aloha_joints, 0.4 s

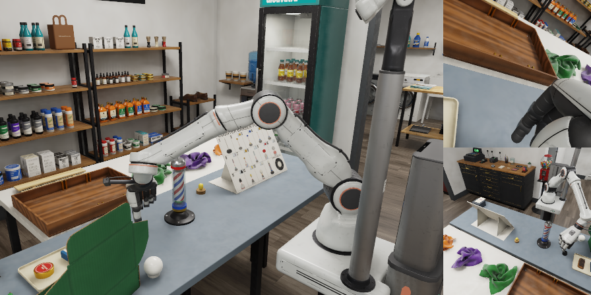R joints -39 39 82 -61 62 78, 671 354 68, 0 1 -100, 87 -50 -1, 19, tips 22 38 176, 22 95 178, 9 62 105, -14 57 94, -30 55 85. Torso joints 530. Base. Camera -293 992 714, 63 -71 -32, -75 -66 1
[-0.687, 0.685, 1.428, -1.059, 1.081, 1.366, 0.14, 0.022, 0.038, 0.176, 0.022, 0.095, 0.178, 0.009, 0.062, 0.105, -0.014, 0.057, 0.094, -0.030, 0.055, 0.085, 0.530, 0.000, 0.000, 0.000]

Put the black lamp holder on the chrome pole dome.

[-0.689, 0.734, 1.433, -1.076, 1.035, 1.431, 0.13, 0.021, 0.041, 0.176, 0.022, 0.092, 0.178, 0.008, 0.062, 0.106, -0.014, 0.057, 0.094, -0.029, 0.056, 0.085, 0.530, 0.000, 0.000, 0.000]
